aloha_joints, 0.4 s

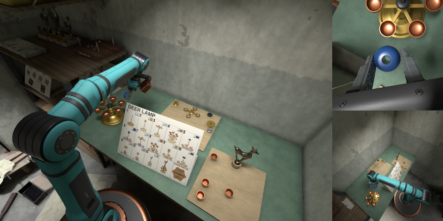R joints 5 1 97 20 95 58, 622 23 221, -18 36 -92, 90 44 -1, 41. Camera -76 -372 805, 72 16 -67, 24 -97 2
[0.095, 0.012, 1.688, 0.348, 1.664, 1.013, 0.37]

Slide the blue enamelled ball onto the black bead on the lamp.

[-0.074, 0.004, 1.624, 0.391, 1.671, 1.197, 0.26]
